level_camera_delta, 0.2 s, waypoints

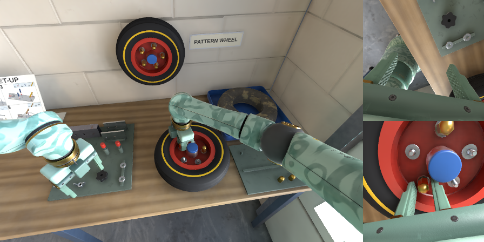R 1 575 407, 0 100 0, 37 0 -93, 27. L -276 488 225, 0 100 0, 51 0 86, 87. Base. Head -9 47. Camera 675, 0 73 68, 100 0 0

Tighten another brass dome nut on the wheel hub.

R500500500500500500505 L500500500 B500500500 E499500
